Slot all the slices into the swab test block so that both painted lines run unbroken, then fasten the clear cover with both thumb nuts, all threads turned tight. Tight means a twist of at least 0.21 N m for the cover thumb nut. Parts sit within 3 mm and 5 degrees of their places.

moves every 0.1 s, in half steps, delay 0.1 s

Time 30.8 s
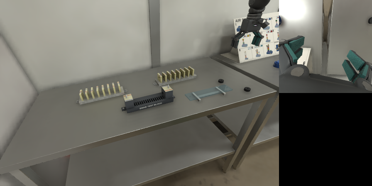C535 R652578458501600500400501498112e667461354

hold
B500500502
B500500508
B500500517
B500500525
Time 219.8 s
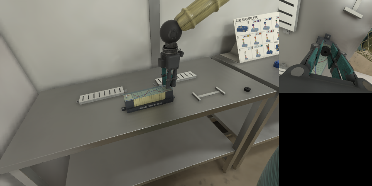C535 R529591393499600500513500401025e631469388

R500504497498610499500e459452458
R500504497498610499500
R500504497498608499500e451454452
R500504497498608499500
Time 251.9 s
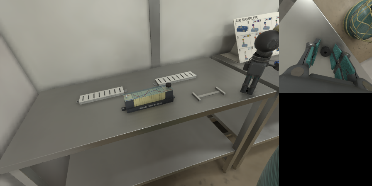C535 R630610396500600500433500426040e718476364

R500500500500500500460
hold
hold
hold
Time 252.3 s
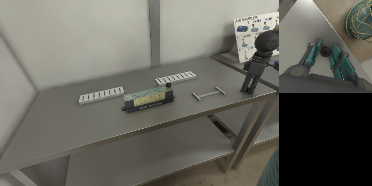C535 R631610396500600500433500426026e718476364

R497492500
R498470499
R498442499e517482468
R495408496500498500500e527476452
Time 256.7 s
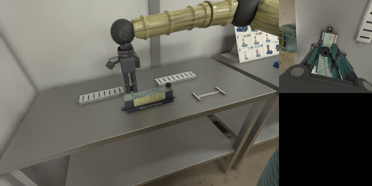C535 R484584379500600500485500599025e601534403

R502502504503502500500e498540503
R500498500
hold
hold
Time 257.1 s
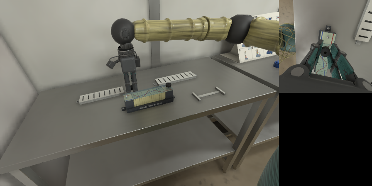C535 R484584380500600501486499599025e601539403

hold
hold
hold
hold
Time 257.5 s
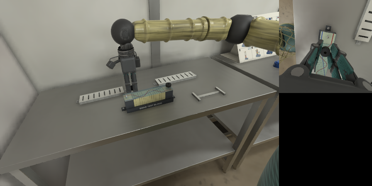C535 R484584380500600501486499599025e601539403

R493504499498518499500
R484506498498540499500e485504493
R472510496500562500500e476510492
R468512495500578500500e470510489
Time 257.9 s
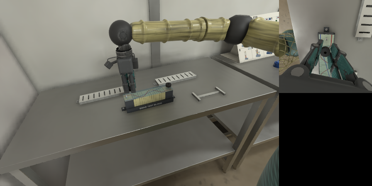C535 R482586380501600500507500600025e599539403

R471508495500570500500e475502490
R481512495500548500500e485506496
R490504500500524503500
hold
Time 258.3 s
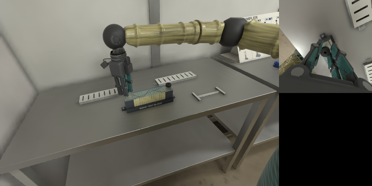C535 R476588379500600499550500586025e594541401

R500498500500502500500
hold
R498500499
hold
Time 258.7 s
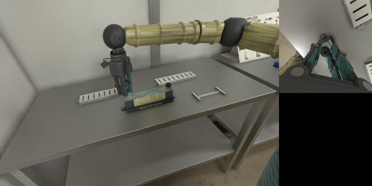C535 R476588379500600499551500586025e594541401

hold
hold
R501498498
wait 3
R497506500
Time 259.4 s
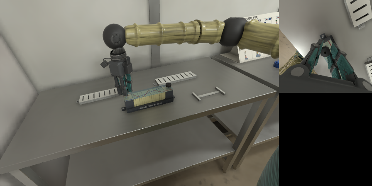C535 R476588379500600499551500586025e594541401

R497514500
R499516502
R500514500
R500514500
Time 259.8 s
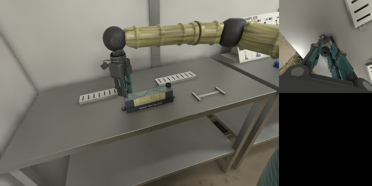C535 R476590379500600499551501586025e594541401

R500518500
R500520500e500514500
Re500518500
R499508502
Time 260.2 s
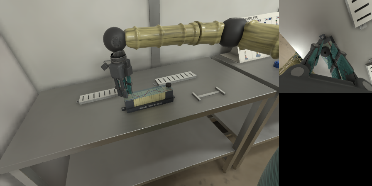C535 R476592379500600499551500586025e594543401

hold
R497502500502502501500
R497502500502518501500
R499502502500540500500e500504500
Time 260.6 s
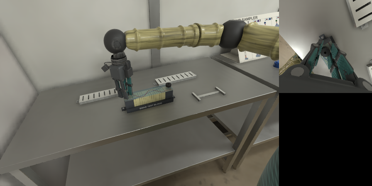C535 R476592379500600500553500585024e594543401

R499502502500568500500e500508500
R499502502500588500500e500504500
R499502502500598500500e500504500
R500502500500600500500e502500501
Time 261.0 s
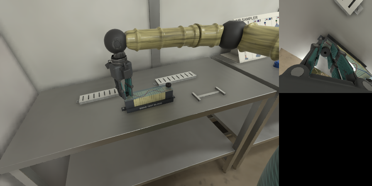C535 R476592379500600499585500553024e594544401

R500502500500600500500
R500502500501600498500
R500502500501600498500
R500502500501598498500
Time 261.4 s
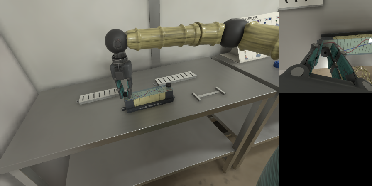C535 R477592379500600499596500471024e595540401

R500502500500598500500
R501502498500600500500
R501502498501600498500
R501502498500600500500
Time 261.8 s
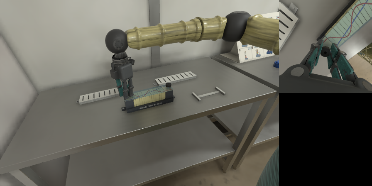C535 R477592379499600500550500414024e595533401

R500502497500600500500
R500502497498598499500e493586502
R500502497498598499500
R500502497499604502500
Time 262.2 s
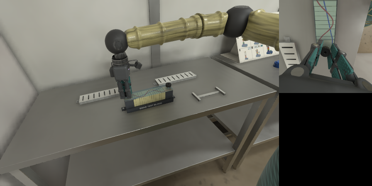C535 R477592379500600501479501402024e595540401

R500502497500600500500
R498502496500598500500
R497502498500598500500
R497502498498598499500
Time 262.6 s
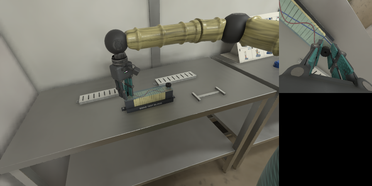C535 R477592378500600501422500437024e595537401

R497502498500598500500
R497502498500600500500
R497502498500602500500
R496502499500604500500
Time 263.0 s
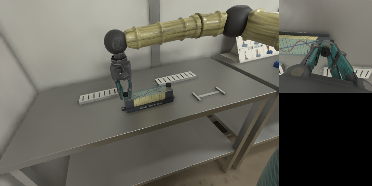C535 R476592378500600500402500518024e594528400

R496502499500602500500
R496502499500588500500e499586507
R497502500500572500500
R497502500499548502500
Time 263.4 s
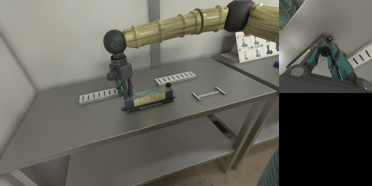C535 R476592379501600501436500577024e594535400

hold
R497502498499502502500
hold
hold
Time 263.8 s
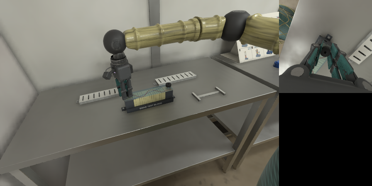C535 R476592379501600500448500586024e594535400

hold
hold
R497502498499480502510
R497502498499456502500e500502500
R498500499500428500500e500506500
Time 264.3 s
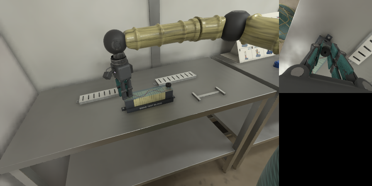C535 R476592378500600500440500580032e594535400

R501498498500408500500e502510501
R504498498500400500500e502504501
R503500500500398500500e506502502
R502498501500398500500e506504502
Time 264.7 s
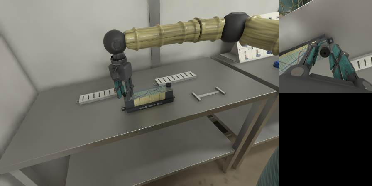C535 R476592378500600500403500523034e594537401

R502498501500400500500e506504502
R503500500500402500500e500502500
R503500500500402500500e500502500
R502500501500402500500e502508501
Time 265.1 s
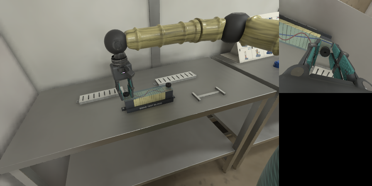C535 R477592378500600500414500449034e595537401

R500498503500402500500e502504501
R500500500500402500500e500500500
R500500500500402500500e500504500
R500498503500402500500e500502500
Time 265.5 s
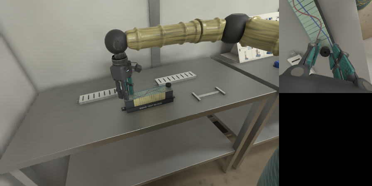C535 R477592378500600500472500404034e595538401

R500498503500402500500e500500500
R500500500500402500500e500502500
R499498502500402500500e500500500
R499500502500402500500e500502500
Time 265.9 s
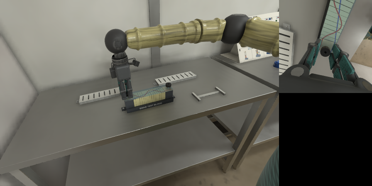C535 R477592379500600500546500411034e595538401

R499500502500402500500e500502500
R499500502500402500500e500504500
R497498500500402500500e500506500
R498498499500402500500e500506500
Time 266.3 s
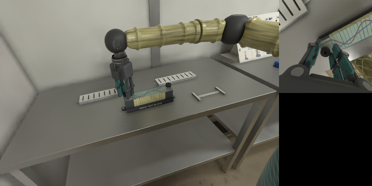C535 R477592380500600500591500458034e595539401

R498500499500402500500
R498502499500402500500e498498499
R497498500500402500500e498502499
R498498499500402500500e500508500
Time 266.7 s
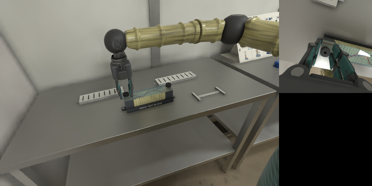C535 R476592379500600500595500531034e594539401

R497496498500402500500
R498500496500400500500e498500499
R500500497500408500500e500510500
R500498500500422500500
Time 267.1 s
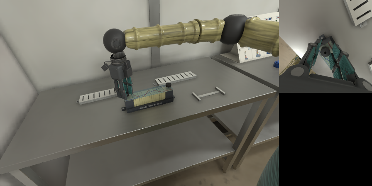C535 R476592379500600500547500588034e594539401

R500498500500452500500
R500504497500482500500e500506500
hold
hold
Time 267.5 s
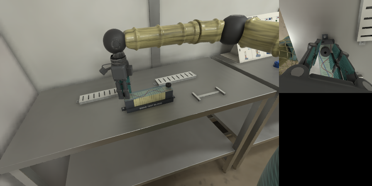C535 R476592379500600500510500599034e594540401

R500498500500518500466
R500500500500540500500e500500500
R502500501500566500500e500502500
R502500501500588500500e502502501
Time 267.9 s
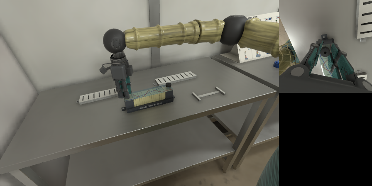C535 R476591379500600500531500595026e594539401

R502500501500598500500e503500500
R502500501500600500500e502498501
R503500500500598500500e503500500
R503500500500598500500e506496502
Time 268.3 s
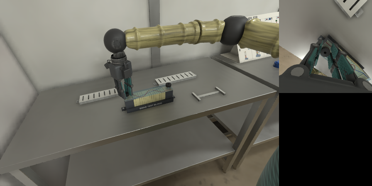C535 R476592380500600500587500549026e594539401

R501500498500598500500e500500500
R501500498500598500500e500496500
R501500498500600500500e500498500
R501500498500600500500e502500501
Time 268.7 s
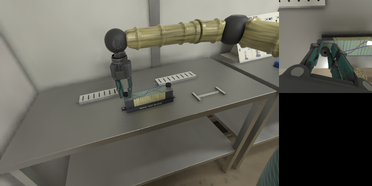C535 R477592380500600500597500476026e595539401

R500500497500598500500
R500500497500598500500e500500500
R500500497500598500500
R498500496499598502500e500500500
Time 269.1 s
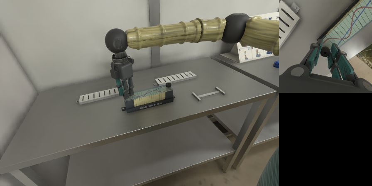C535 R477592379500600501562501421026e595538401

R498500496499600502500e500502500
R497500498499600502500e500502500
R497500498500598500500e498496499
R497500498500598500500e498496499
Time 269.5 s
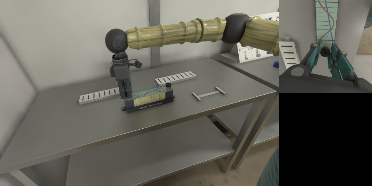C535 R477592379500600501491501400026e595538401

R496500499499598502500e500498500
R496500499499598502500e500496500
R496500499500600500500e494498498
R496500499500600500500e494500498
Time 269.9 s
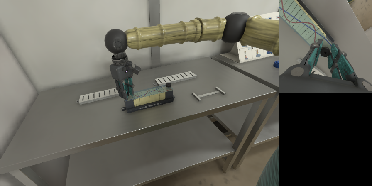C535 R477592378500600500419501441026e594537401

R494500501500598500500e498496499
R494500501502598501500e498494499
R496500502502598501500e500498500
R496500502500598500500e498496499
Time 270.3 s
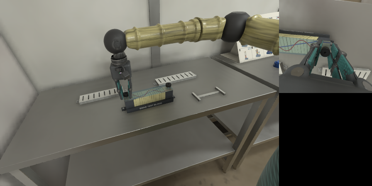C535 R476592378500600500401500513026e594536401

R496500502500590500500e498494499
R498500503500576500500e500500500
R499500502500550500500
R499500502500522500500
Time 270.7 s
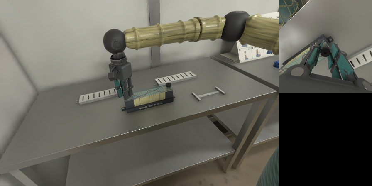C535 R476592378500600500427500568026e594535401

hold
hold
R500500500500480500510
R500500500500458500508e500502500
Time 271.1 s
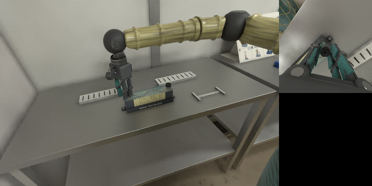C535 R476592378500600500429500571026e594535401

R500500500500432500500e500506500
R501500498500412500500e500506500
R503498500500404500500e502506501
R503498500500402500500e502504501
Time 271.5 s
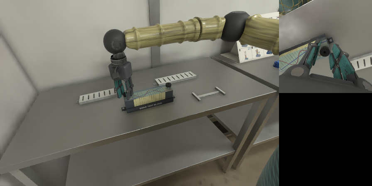C535 R476592378500600500405500531034e594536401

R503500500500402500500e506504502
R503502500500402500500e506506502
R502500501500402500500e500502500
R500500500500402500500e500502500
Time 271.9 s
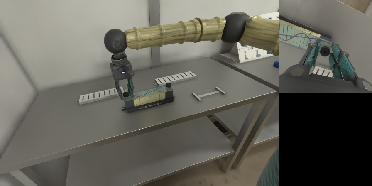C535 R477592378500600500414500450034e595537401

R500500500500402500500e500502500
R502498501500402500500e502504501
R502500501500400500500e506506502
R500500503499400502500e502504501
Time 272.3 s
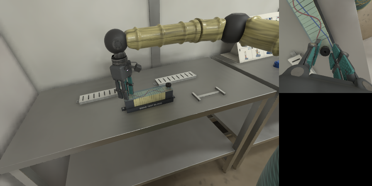C535 R477591379500600500472500404034e595538401

R500502503500402500500e500502500
R499500502500402500500e498502499
R499498502500402500500e500504500
R499498502500402500500e500502500
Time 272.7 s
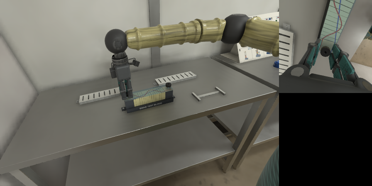C535 R477592379500600500546500411034e595539401

R499500502500402500500e500502500
R498502499500402500500e498502499
R497498500499402502500e500502500
R498500499500402500500e500506500
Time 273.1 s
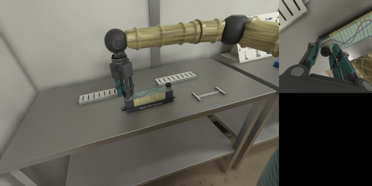C535 R477592379500600500594500466034e595539401

R497498500502402501500e500500500
R498502499500402500500e498500499
R498498499500402500500e498498499
R498498499500402500500e500502500
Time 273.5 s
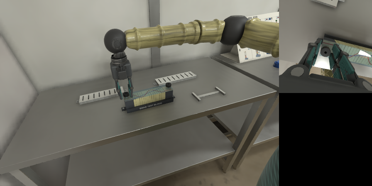C535 R476592379500600500595500531034e594539401

R498498499500402500500e500504500
R498502496500402500500e498500499
R500504497500410500500e500504500
R500496500500424500500
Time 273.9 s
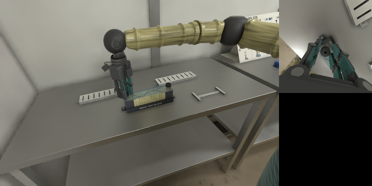C535 R476592379500600500540500591034e594540401

R500498497500450500500e500500503
R500502497500480500500
R499500502500496500500
hold
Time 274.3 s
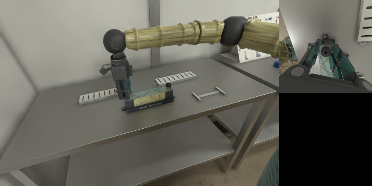C535 R476592379500600500511500599034e594540401

R500500500500500500466
R500500500500512500500
R500500500500530500500
R502500501500554500500e500498500
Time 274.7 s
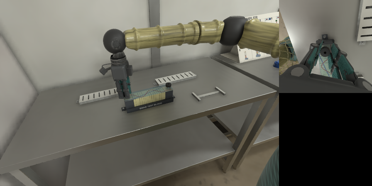C535 R476592379500600500518500598026e594539401

R502500501500580500500e502504501
R502500501500596500500e503504500
R502500501500600500500e502498501
R503500500500598500500e503500500
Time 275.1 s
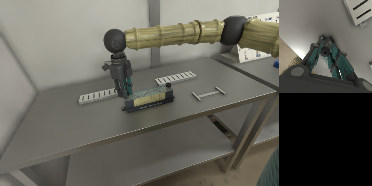C535 R476592379500600500572500570026e594540401

R503500500500598500500e502498501
R501500498500598500500e500500500
R501500498500598500500e500494500
R501500498500600500500e500498500
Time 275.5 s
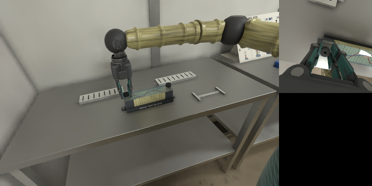C535 R476592380500600500599500511026e595539401

R501500498500600500500e502502501
R500500497500598500500
R500500497498598499500e498496499
R500500497500598500500e500506500
